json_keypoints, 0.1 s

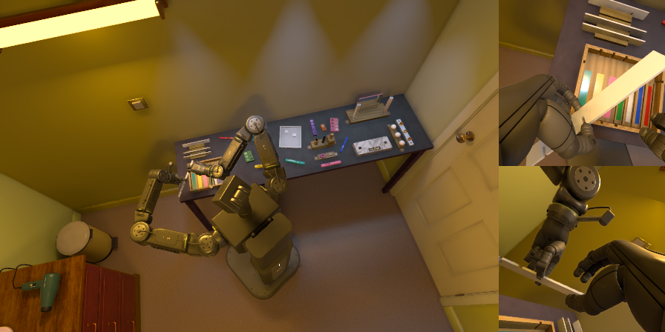R 467 32 209, 54 20 -82, 69 46 56, 24, tips 13 21 105, 20 57 105, 6 58 105, -8 34 56, -18 32 50. L 491 82 144, -57 -55 -61, -73 0 69, 11, tips 15 -23 90, 14 -55 91, 5 -37 53, -9 -36 47, -18 -35 42. Base. Camera -323 171 1586, 39 -25 -89, -66 -74 -8
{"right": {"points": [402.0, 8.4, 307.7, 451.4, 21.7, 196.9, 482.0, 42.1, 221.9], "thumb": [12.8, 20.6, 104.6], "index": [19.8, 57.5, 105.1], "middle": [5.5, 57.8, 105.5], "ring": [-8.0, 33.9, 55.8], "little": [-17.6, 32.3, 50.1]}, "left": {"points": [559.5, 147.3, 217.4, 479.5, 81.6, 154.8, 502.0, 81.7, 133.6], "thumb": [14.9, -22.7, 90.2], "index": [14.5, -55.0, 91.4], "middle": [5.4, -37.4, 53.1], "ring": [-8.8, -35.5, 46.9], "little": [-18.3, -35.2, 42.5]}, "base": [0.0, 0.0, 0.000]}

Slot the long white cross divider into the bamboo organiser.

{"right": {"points": [398.2, 34.1, 303.9, 448.8, 51.1, 194.2, 476.6, 74.4, 219.6], "index": [20.3, 57.4, 105.5], "middle": [5.7, 57.6, 105.7], "little": [-17.5, 32.3, 50.2]}, "left": {"points": [559.3, 146.9, 217.4, 483.1, 81.3, 151.1, 497.7, 81.4, 137.3], "thumb": [15.2, -27.7, 88.0], "index": [15.6, -48.4, 89.0], "middle": [5.5, -37.4, 53.1], "ring": [-9.0, -35.7, 46.7], "little": [-17.9, -35.2, 42.4]}, "base": [0.0, -0.2, 0.000]}
